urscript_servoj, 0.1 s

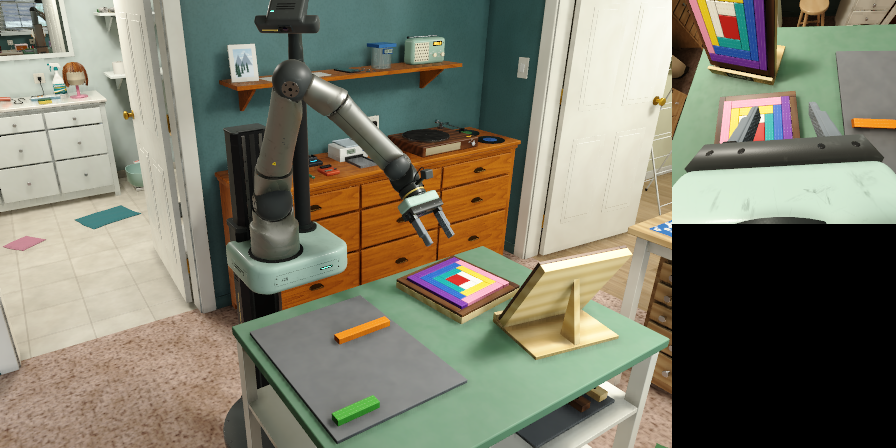R joints 9 19 66 131 87 -47 119, 433 287 192, 72 8 -68, 11 -99 0, 70. Torso joints 538. Base. Camera 1396 -595 783, -79 47 -40, 52 86 -2
servoj([0.1620, 0.3276, 1.1457, 2.2938, 1.5109, -0.8141, 2.0733])
rq_move(93)
set_torso([0.538])
set_base([0.000, 0.000, 0.0000])

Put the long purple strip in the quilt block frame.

halt
